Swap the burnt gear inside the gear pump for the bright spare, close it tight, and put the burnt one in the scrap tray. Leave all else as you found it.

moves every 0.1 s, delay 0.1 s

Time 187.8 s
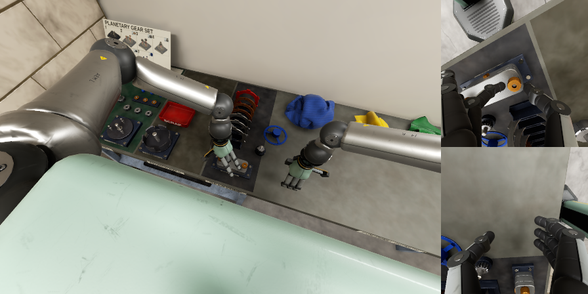C562 R573680307500600500469500405070t500455645i523543647m500543647r477543647e623567271 L498678329500600500444500583031t500525645i523401632m500476647r477404635e436568341 E519562

L500499500501557500500t500501500r500496496
L500499499500557500500e508485503
L500499499500558500500
L499500499500558500500
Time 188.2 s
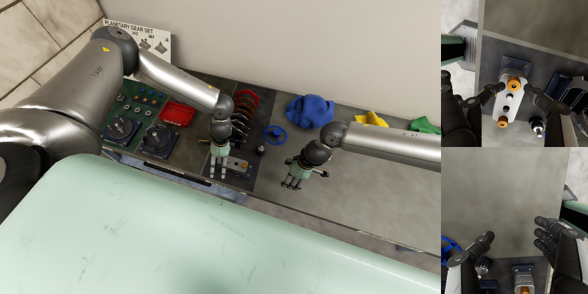C562 R573680307500600500469500405070t500455645i523543647m500543647r477543647e623567271 L499678329500600500525500597032t500525645i523398629m500476647r477402633e440563342 E519562

L499500499500558500500
L500499499501557500500e504494501
L499499499501558500500r500498498e503498500
L499499499501558500500e500500500
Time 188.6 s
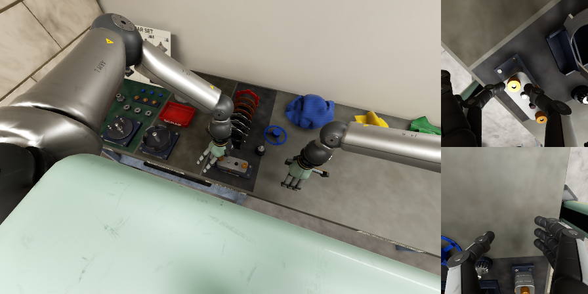C562 R573680307500600500469500405070t500455645i523543647m500543647r477543647e623567271 L499678329500600500590500544032t500526645i523398629m500476647r477402633e443558343 E519562

L500499499501558500500r500495496e499502500
L500500499500557501500e501503500
L499501499500556501500e501502500
L499502499501557500500e502500500
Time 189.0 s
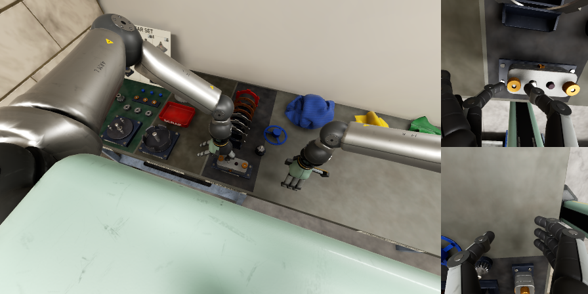C562 R573680307500600500469500405070t500455645i523543647m500543647r477543647e623567271 L499678329500600500592500460032t500526645i523398629m500476647r477401632e443559343 E519562

L499503499501556500500r500498498
L499503499500548500500
L499502499500535500500
L499500499500519500500r500497498
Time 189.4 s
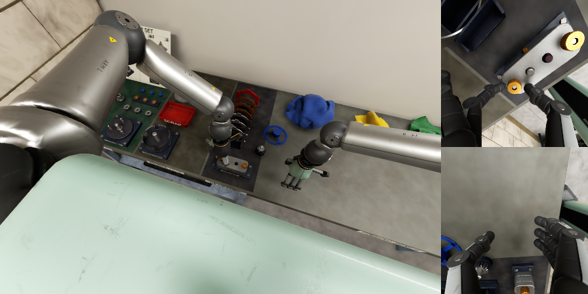C562 R573680307500600500469500405070t500455645i523543647m500543647r477543647e623567271 L498679329500600500530500405032t500526645i523398629m500476647r477399631e446556343 E519562

hold
Lr500498498
L500500499
Lt500498500m500502500
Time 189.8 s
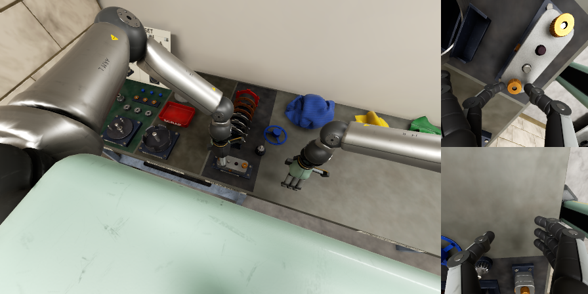C562 R573680307500600500469500405070t500455645i523543647m500543647r477543647e623567271 L498680329500600500519500402032t500526645i523398629m500476647r477397629e446556343 E519562

Lt500495500m500505500
Lm500505500
Lt500495500m500505500
Lt500495500m500501500
Lt500498499i500501501m500505498r500501501
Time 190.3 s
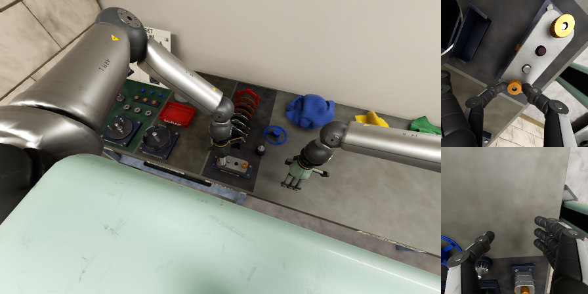C562 R573680307500600500469500405070t500455645i523543647m500543647r477543647e623567271 L499680329500600500519500402023t500521645i523398629m500480647r477397629e446556343 E519562

Lt500495498i500504504m500510496r500506505
Lt500494497i500506505m500513495
L499499499500498500500t500493498i500506505r500506505
L499499499500488500500t500493498i500506505r500506505
L499499499500476500500i500506505r500506505
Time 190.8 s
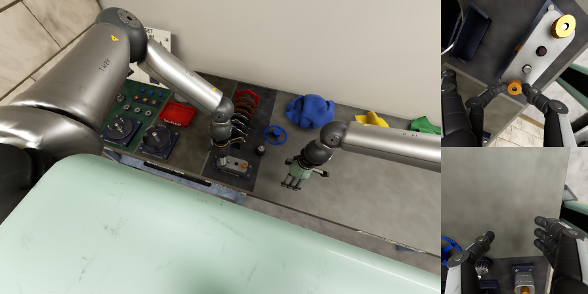C562 R573680307500600500469500405070t500455645i523543647m500543647r477543647e623566270 L498680329500600500527500404022t500520645i523404635m500481646r477404635e446556343 E519562

L499499499500463500500i500507505m500512497r500507505
L499499499500453500500r500507505
L499499499500450499500
L499499499500449499500i500504502r500504502
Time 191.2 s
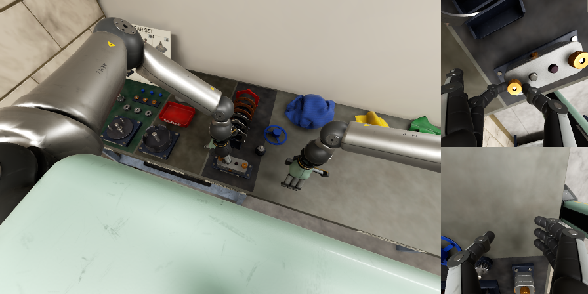C562 R573680307500600500469500405070t500455645i523543647m500543647r477543647e623567271 L498680329500600500572500431021t500521645i523411640m500482647r477411640e443560342 E519562

L500499499500447500500i500505503r500501501
L500499499500448500500
L500499499500448500500i500505503m500511496r500502501e493510498
L500499499500449499500r500501500
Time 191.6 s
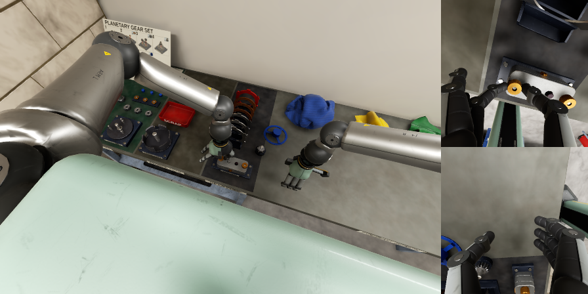C562 R573680307500600500469500405070t500455645i523543647m500543647r477543647e624567271 L498680329500600500599500510021t500521645i523416643m500482647r477413641e438567341 E519562

L500499499500448499500
L500499499500448500500i500501500r500502501
L500499500499448500500r500504502
L500499500500449499500e495509497
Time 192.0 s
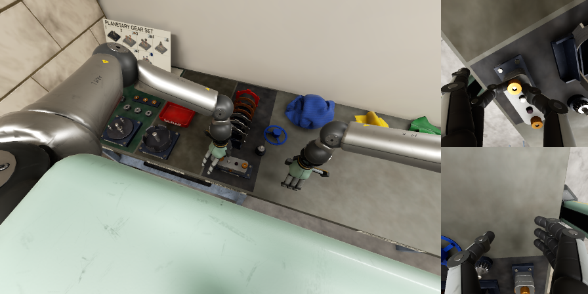C562 R573680307500600500469500405070t500455645i523543647m500543647r477543647e624567271 L499680329500600500564500577022t500520645i523419644m500481647r477416642e435573340 E519562

L500499500500448499500i500502501r500504502
L500499500500447500500
L499499500500447500500i500503501r500503501
L500499500500448500500
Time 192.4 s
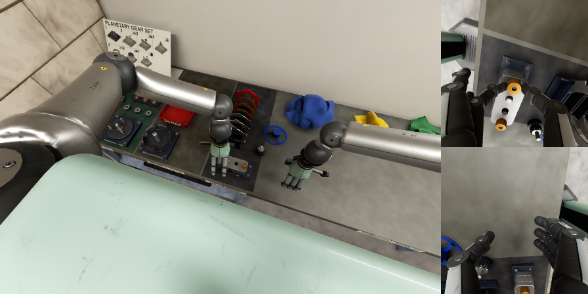C562 R573680307500600500469500405070t500455645i523543647m500543647r477543647e623567271 L498680329500600500492500600022t500520645i523420645m500481647r477419644e433577338 E519562

L500499500500448499500e497508497
L499499500500449499500i500501500r500502501
L499499500500448500500e501500500
L499499500500447500500e503498501
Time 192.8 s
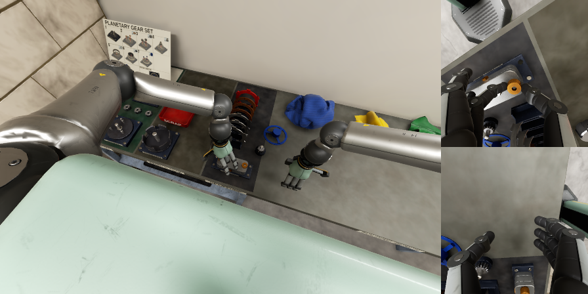C562 R573680307500600500469500405070t500455645i523543647m500543647r477543647e624567271 L499680329500600500424500565022t500520645i523422645m500481647r477422645e432580337 E519562

L500499500500449500500e501500500
L500499499500448500500e501498501
L499499499500448499500
L499499500500448499500e501498501
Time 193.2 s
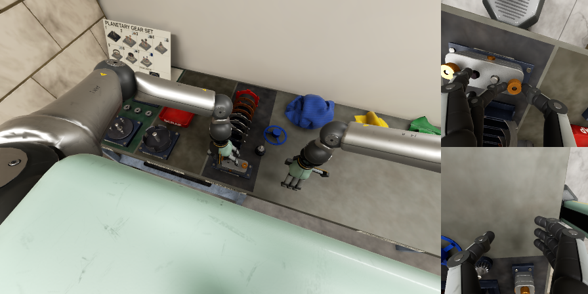C562 R573680307500600500469500405070t500455645i523543647m500543647r477543647e623567271 L499680329500600500400500504022t500520645i523422645m500481647r477422645e432580337 E519562

L499499500499448500500e503496502
L499499499499450500500
L499499500500457500500
L499499500500468500500
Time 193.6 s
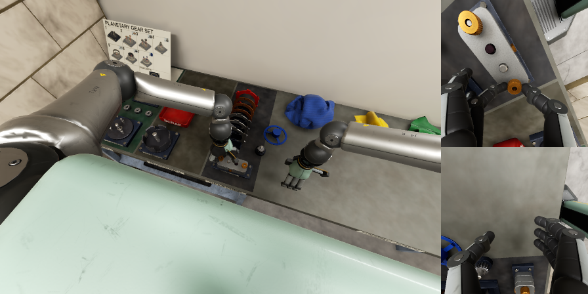C562 R573680307500600500469500405070t500455645i523543647m500543647r477543647e623567271 L498680329500600500429500430022t500520645i523422645m500481647r477422645e431581336 E519562

L499499500500483500500
hold
hold
Lt500495498m500509497
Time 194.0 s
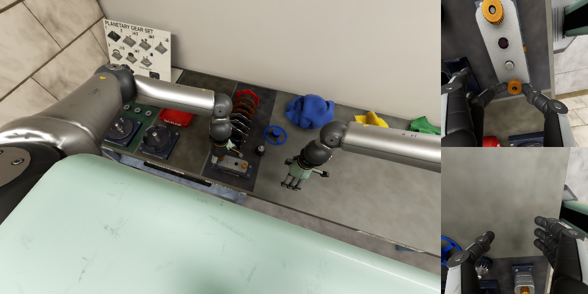C562 R573680307500600500469500405070t500455645i523543647m500543647r477543647e623567271 L498680329500600500440500420022t500521645i523422645m500482647r477422645e431582336 E519562

L499499499500503500500t500498499m500503499
L499498499500509500500t500501500m500499500
L499497499500516500500e503493503
L499496499501529500500t500501500m500499500
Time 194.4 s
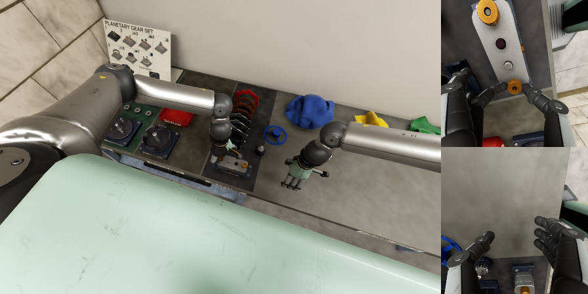C562 R573680307500600500469500405070t500455645i523543647m500543647r477543647e623567271 L498680329500600500433500425024t500522645i523422645m500480647r477422645e431582336 E519562

L500496499501541500500t500501500m500499500
L500496498500549500500t500503500i500498499m500497500r500498499
L500497499500554500500t500504500m500496500e505487505
L499498499500557500500t500503500i500494497r500494497
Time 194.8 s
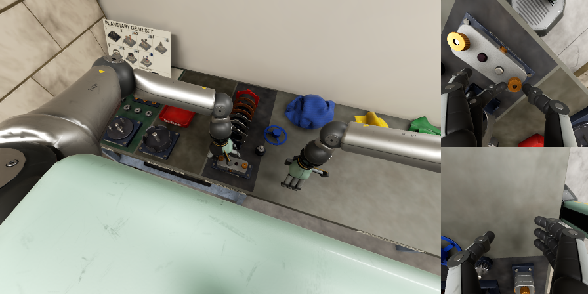C562 R573680307500600500469500405070t500455645i523543647m500543647r477543647e623567271 L499678329500600500400500490029t500524645i523421644m500478647r477421645e432576338 E519562

L499499499501557501500i500486493r500487492
L500499499501558501500i500484491r500484491e508487505
L500499499500558500500i500487491r500484490
L500499499500557500500i500489492r500489492
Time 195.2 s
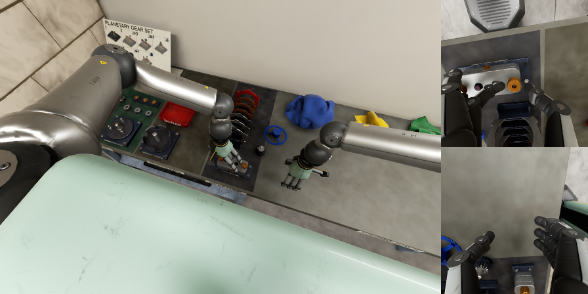C562 R573680307500600500469500405070t500455645i523543647m500543647r477543647e623567271 L498678329500600500427500569032t500526645i523406636m500476647r477405635e435571340 E519562

L500499499501558500500i500492494r500493494
L499499499501558500500i500495496e509487503
L499499499500558501500i500498498
L500500499500557501500r500496496
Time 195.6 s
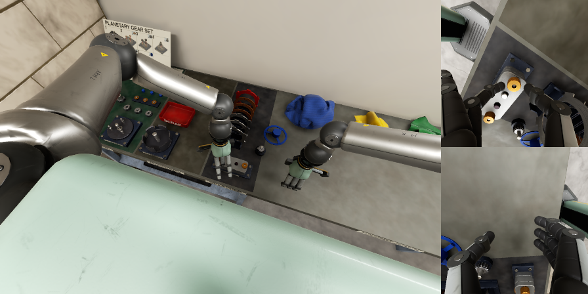C562 R573680307500600500469500405070t500455645i523543647m500543647r477543647e623567271 L499678329500600500505500600032t500526645i523399631m500476647r477400632e438566341 E519562

L500500499500557500500i500498498e510486503
L500499499501558500500i500497497
L499499499501558500500r500497498
L499499499500557500500
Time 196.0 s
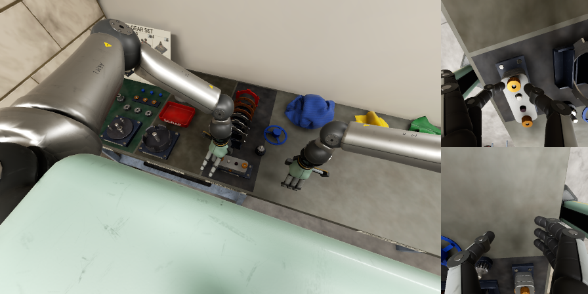C562 R573680307500600500469500405070t500455645i523543647m500543647r477543647e623567271 L499678329500600500571500570032t500526645i523400631m500476647r477400632e441561342 E519562

L499499499500558500500r500497497e505496500
L499499499501558500500r500499499e501499500
L499500499501558500500e499501500
L499500499500558500500e500501500
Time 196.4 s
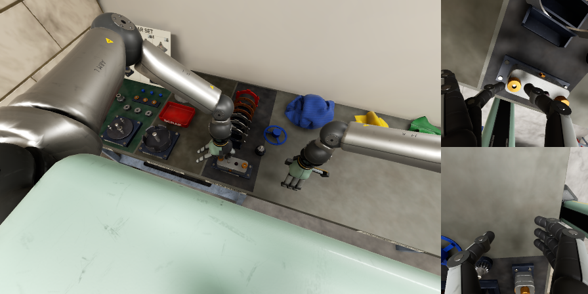C562 R573680307500600500469500405070t500455645i523543647m500543647r477543647e623567271 L498678329500600500598500480032t500526645i523400631m500476647r477397629e443558343 E519562

L500501499500557501500e501503500
L500502499501557500500
L499502499501555500500
L499502499500547500500
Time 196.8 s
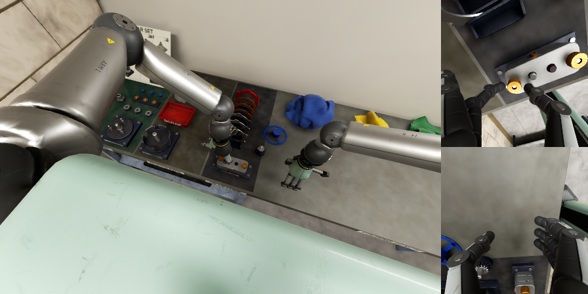C562 R573680307500600500469500405070t500455645i523543647m500543647r477543647e623567271 L498679329500600500551500414032t500526645i523400631m500476647r477398629e445557343 E519562

L500502499500536500500
L499501500500519500500
hold
hold
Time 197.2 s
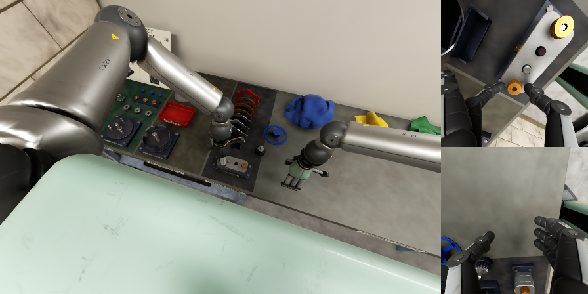C562 R573680307500600500469500405070t500455645i523543647m500543647r477543647e623567271 L498680329500600500519500402032t500526645i523400631m500476647r477398629e447555343 E519562

L499499499501500500500
hold
L499499499500500500500
hold
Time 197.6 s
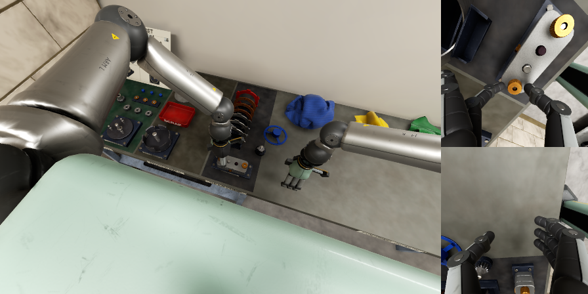C562 R573680307500600500469500405070t500455645i523543647m500543647r477543647e623567271 L498679329500600500519500402032t500526645i523400631m500476647r477398629e447555343 E519562

hold
L500500499t500498500i500498498m500503500
Lt500495500m500506500
Lt500495500
L499499499t500495500m500506500
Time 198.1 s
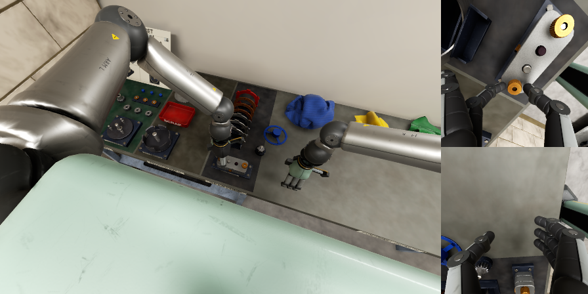C562 R573680307500600500469500405070t500455645i523543647m500543647r477543647e623567271 L499680329500600500519500402025t500523645i523400632m500480647r477398629e447555343 E519562

Lt500499500m500502500
Lt500497499i500498498m500507498r500501501
Lt500493497i500501501m500511495r500506505
Li500505504m500512495
L499499499500498500500t500492498i500506505m500512496r500506505
L499499499500488500500t500492498i500507505r500506505
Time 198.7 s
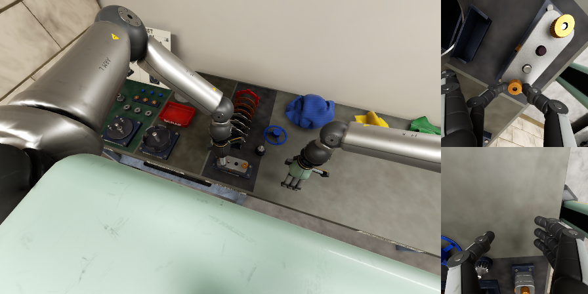C562 R573680307500600500469500405070t500455645i523543647m500543647r477543647e623567270 L498680329500600500520500402021t500521645i523404635m500482646r477402633e447555343 E519562

L499499499500476500500r500506505
L500499499500463500500i500504503r500507505
L500499499500454500500i500505503e494511499
L499499499500450499500
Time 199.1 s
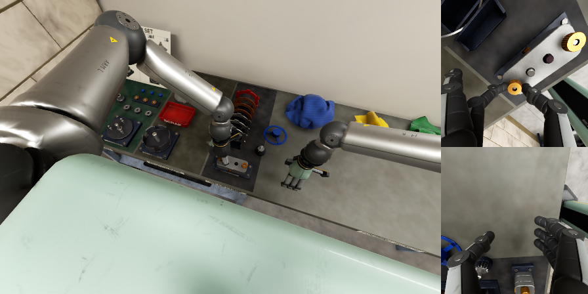C562 R573680307500600500469500405070t500455645i523543647m500543647r477543647e623567271 L498680329500600500559500419021t500520645i523409639m500482647r477410639e444559343 E519562

L500499499500449499500i500502501r500503502
L500499499500447500500i500503501r500503502
L500499499500447500500i500503502
L500499499500449499500i500504502r500501500e493510498
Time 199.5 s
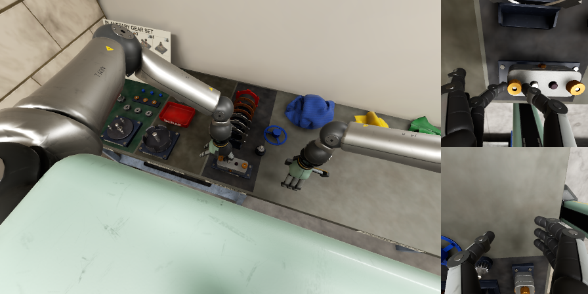C562 R573680307500600500469500405070t500455645i523543647m500543647r477543647e623567271 L499680329500600500596500473021t500520645i523414641m500482647r477413641e441564342 E519562

L500499499500448499500i500504502
L500499499500449500500i500502501r500501500
L500499500500448500500i500502501r500504502
L500499500500449499500
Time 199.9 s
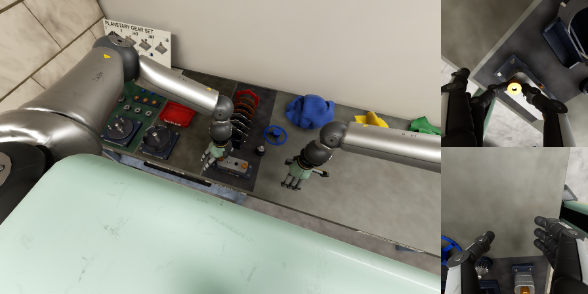C562 R573680307500600500469500405070t500455645i523543647m500543647r477543647e623567271 L499680329500600500583500556021t500520645i523418644m500482647r477415642e437570340 E519562

L500499500500448499500i500502501r500505502e494510497
L500499500500447499500
L500499500500448500500r500503501
L500499500500448500500i500501500r500503501
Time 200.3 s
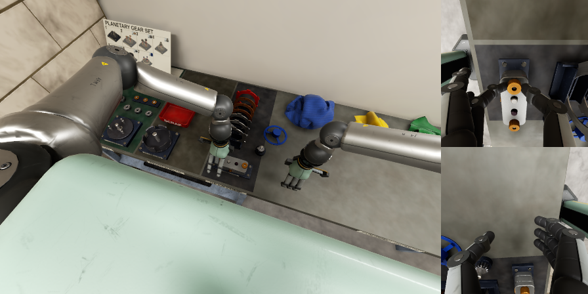C562 R573680307500600500469500405070t500455645i523543647m500543647r477543647e623567271 L499680329500600500520500598021t500520645i523420644m500482647r477420644e434575339 E519562

L499499500500448499500e496508497
L499499500500448499500
L500499500500448500500t500494498i500502501
L500499500500448500500
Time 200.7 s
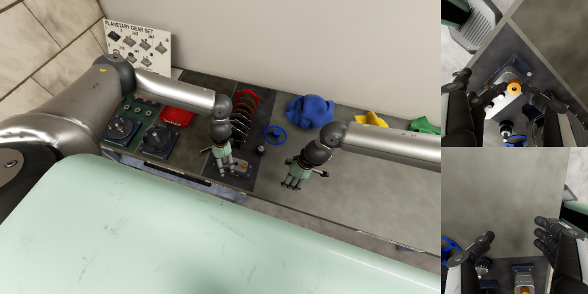C562 R573680307500600500469500405070t500455645i523543647m500543647r477543647e623567271 L498680329500600500447500585021t500520645i523421645m500481647r477422645e432579338 E519562

L499499500500448499500e500500500
L499499500500449499500
L500499500500449500500e501500500
L500499500499448500500e503496502
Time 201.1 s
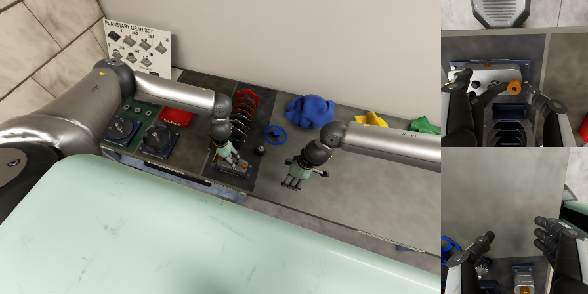C562 R573680307500600500469500405070t500455645i523543647m500543647r477543647e623567271 L498679329500600500403500523021t500520645i523423646m500482647r477422645e432580337 E519562

L499499500499448500500
L499499500500447500500e501499501
L499499500500450500500e502495502
L499499499500459500500
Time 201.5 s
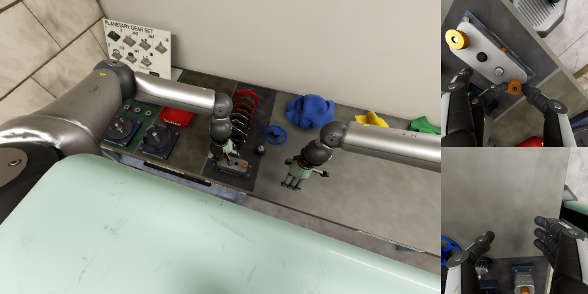C562 R573680307500600500469500405070t500455645i523543647m500543647r477543647e623567271 L498679329500600500410500456021t500520645i523423645m500482647r477422645e432579337 E519562

L499499500500468500500
L499499500500482500500
hold
L499499499
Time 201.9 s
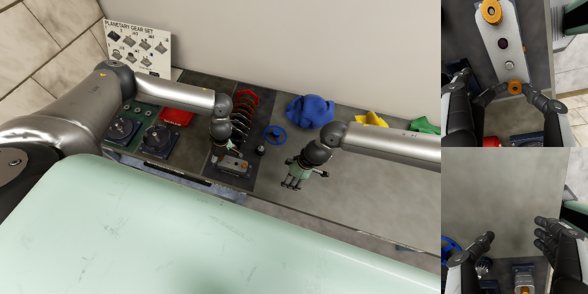C562 R573680307500600500469500405070t500455645i523543647m500543647r477543647e623567271 L499679329500600500440500420021t500521645i523423646m500483647r477423645e432580337 E519562

hold
Lt500494498m500509497
L499499499500501500500t500498499m500503499
L499499499501503500500t500501500m500499500
L499498499501509500500
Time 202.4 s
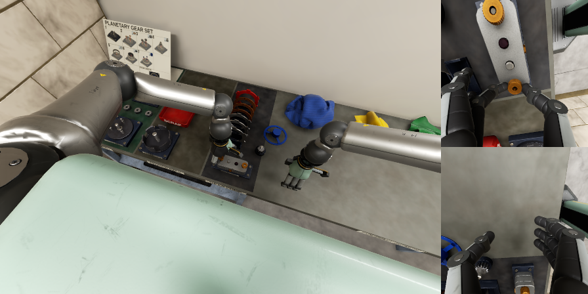C562 R573680307500600500469500405070t500455645i523543647m500543647r477543647e623567271 L499679329500600500440500420021t500521645i523423646m500482647r477423645e432580337 E519562

L499497499500516500500t500501500m500499500
L499497499500528500500t500501500m500499500
L499496499500540500500t500503500i500498499m500497500r500498499e504489504
L500496499500550500500t500505500i500491495m500494500r500491495e505486505
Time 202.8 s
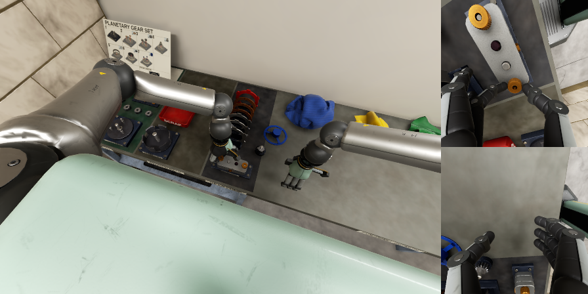C562 R573680307500600500469500405070t500455645i523543647m500543647r477543647e623567271 L498679329500600500422500438025t500523645i523423646m500480647r477422645e432579337 E519562

L500497499500556500500t500503500i500486492m500495499r500486493e506486505
L500498499500557500500i500484490m500498500r500482489
L500498499501558500500i500485490r500486491
L499499499501558500500i500488491m500501500r500490492
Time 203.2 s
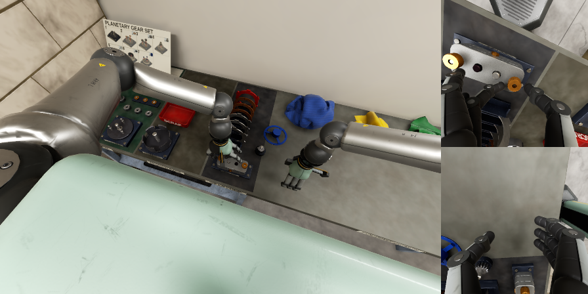C562 R573680307500600500469500405070t500455645i523543647m500543647r477543647e623567271 L499678329500600500402500521033t500526645i523408637m500475647r477407637e434572340 E519562

L499499499501559501500i500492494r500493495e508488504
L499499499500558501500
L500499499500557500500i500498498r500497498e509485504
L500500499500557500500
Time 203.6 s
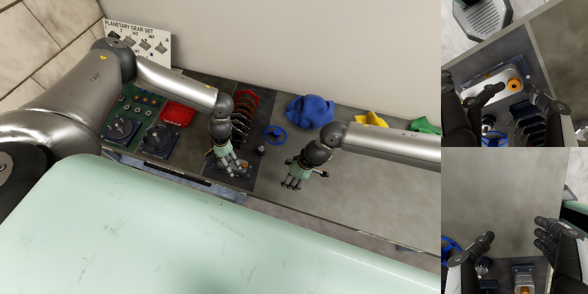C562 R573680307500600500469500405070t500455645i523543647m500543647r477543647e623567271 L498677329500600500444500583033t500526645i523398630m500476647r477398630e436568341 E519562

L500499499501557500500
L499499499501558500500
L499499499501558500500e511486502
L500500499500557500500
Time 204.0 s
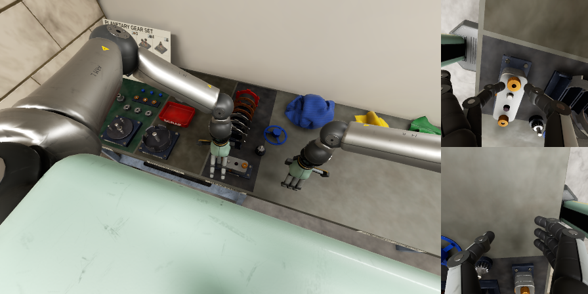C562 R573680307500600500469500405070t500455645i523543647m500543647r477543647e623567271 L498677329500600500526500597032t500526645i523398629m500476647r477397629e439563342 E519562

L500500499500558501500
L499499499501558501500e504495501
L499498499501557500500e501499500
L499499499500557500500e500500500
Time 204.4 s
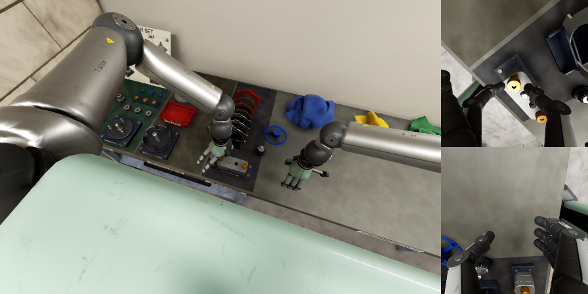C562 R573680307500600500469500405070t500455645i523543647m500543647r477543647e623567271 L498678329500600500590500543032t500526645i523398629m500476647r477397629e443558343 E519562

L499500499500558500500e501500500
L499501499500558500500e500501500
L500501499501557500500e499506499
L500502499501558500500
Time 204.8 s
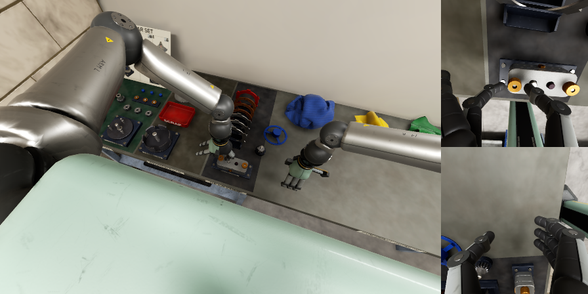C562 R573680307500600500469500405070t500455645i523543647m500543647r477543647e623567271 L498678329500600500592500461032t500526645i523398629m500476647r477397629e443558343 E519562

L499503499500556500500e506498500
L499502499500546500500
L499501499501535500500
L499500499501520500500
